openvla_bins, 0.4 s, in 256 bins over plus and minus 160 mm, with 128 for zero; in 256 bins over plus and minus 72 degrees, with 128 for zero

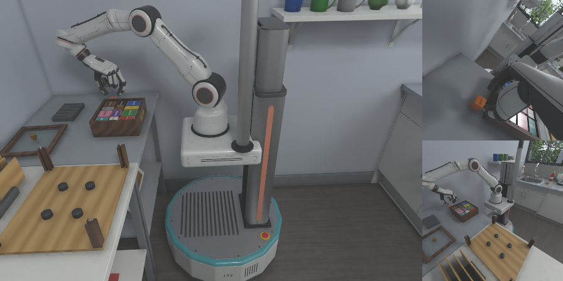R -490 -244 1389, 3 84 54, 100 -4 1, 45, tips 21 33 176, 34 99 178, 9 99 178, -14 57 94, -31 55 85. Base. Camera 1441, -1 -83 -55

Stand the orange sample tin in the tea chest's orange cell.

123 133 140 128 127 128 84 128 128 128 128 128 128 128 128 128 128 128 128 128 128 128 128 128 128
